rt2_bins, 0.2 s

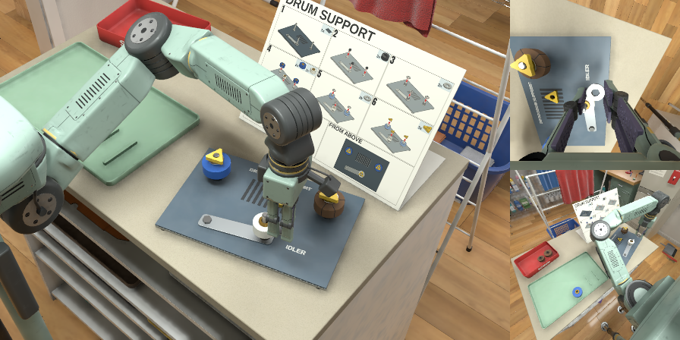R 488 -394 109, 0 0 -100, -96 -27 0, 29. Base. Camera -75 -801 980, 52 44 -73, 65 -76 0

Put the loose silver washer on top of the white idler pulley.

0 131 146 131 128 128 128 255 128 128 128
